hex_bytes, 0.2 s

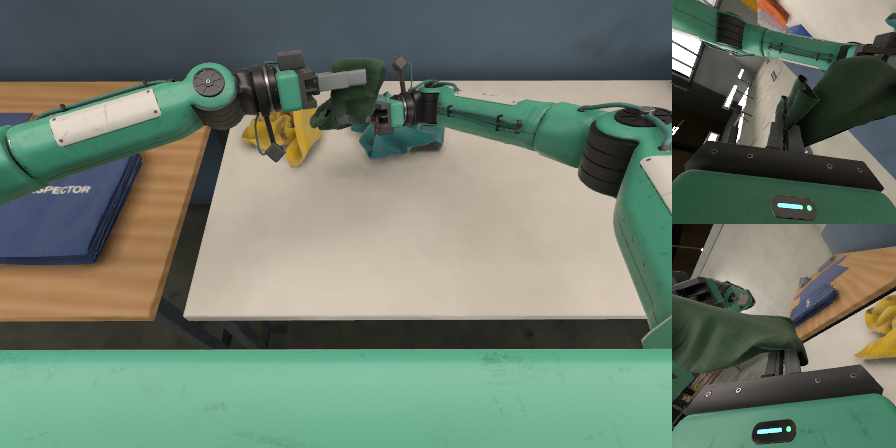R 9 458 553, -97 0 -23, -19 53 83, 4. L 31 294 451, 97 0 24, -22 44 87, 4. Base. Head 0 57. Camera 664, 0 84 54, 100 0 0

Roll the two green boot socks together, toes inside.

90E8427F9800800800FFF90B7A17FD8168069C5FFF800800800800800
